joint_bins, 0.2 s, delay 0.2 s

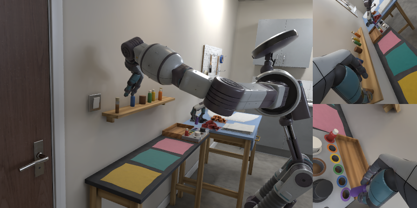R joints 89 86 -85 115 59 -37 3, 635 -475 934, 20 -26 -95, 82 57 2, 20, tips 22 35 154, 30 76 155, 6 74 154. L joints 117 75 -74 86 118 -79 -75, 706 518 1256, 36 6 -93, -17 99 0, 38, tips 21 -28 154, 30 -87 155, 6 -87 155. Torso joints 488. Base. Camera 51 1520 1437, 44 -88 -19, -89 -46 6

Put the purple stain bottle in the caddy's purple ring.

126 127 127 127 125 130 130 11 128 128 128 128 128 128 128 128 128 128 128 128 128 128 128 128 82 128 128 128 128 128 128 128 128 128 128 128 128 128
